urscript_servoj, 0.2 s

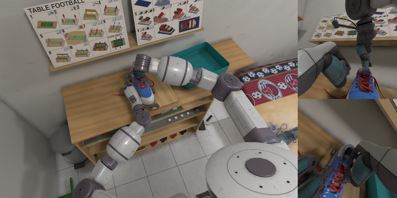R joints 116 15 -76 76 45 -90 56, 916 30 895, -6 -17 -98, 100 -5 -5, 1, tips 24 43 133, 27 74 135, 9 54 93. L joints 77 40 -59 113 -34 -64 116, 863 103 912, 87 -28 -41, -50 -49 -71, 0, tips 29 -54 100, 26 -60 154, 8 -54 93. Torso joints 315. Base. Camera 176 271 1826, 51 -20 -84, -37 -93 0
servoj([2.0191, 0.2640, -1.3216, 1.3325, 0.7802, -1.5718, 0.9716]) # right
rq_move(253) # right
set_thumb([0.024, 0.043, 0.133]) # right
set_index([0.027, 0.074, 0.135]) # right
set_middle([0.009, 0.054, 0.093]) # right
servoj([1.3514, 0.6902, -1.0239, 1.9718, -0.6011, -1.1135, 2.0259]) # left
rq_move(255) # left
set_thumb([0.029, -0.054, 0.100]) # left
set_index([0.026, -0.060, 0.154]) # left
set_middle([0.008, -0.054, 0.093]) # left
set_torso([0.315])
set_base([0.000, 0.000, 0.0000])

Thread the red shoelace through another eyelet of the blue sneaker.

servoj([2.0156, 0.2637, -1.3232, 1.3332, 0.7773, -1.5675, 0.9742]) # right
rq_move(252) # right
set_thumb([0.029, -0.055, 0.100]) # left
set_base([0.000, 0.000, 0.0005])
